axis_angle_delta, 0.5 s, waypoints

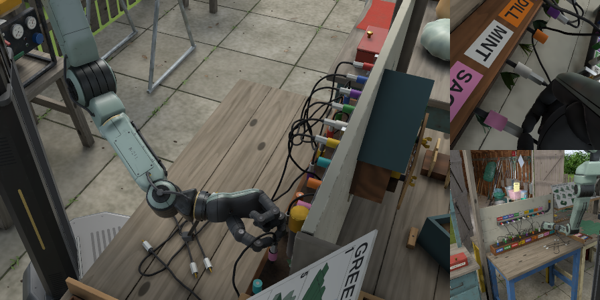R 446 -622 161, 39 -92 -7, 92 38 9, 0, tips 22 44 128, 25 65 130, 8 53 85, -13 49 76. Base. Camera 163 -1175 980, 21 70 -68, 96 -29 0

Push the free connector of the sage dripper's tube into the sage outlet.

position: -2.8 2.3 0.4; rotation: 0.24 -0.36 -0.90 5.0; gripper: 2.2; thumb: 0.1 -1.6 0.0; index: -0.2 2.0 0.0; middle: 0.0 0.0 0.5; ring: 0.0 -0.1 0.4
base: 0.0 0.0 0.0
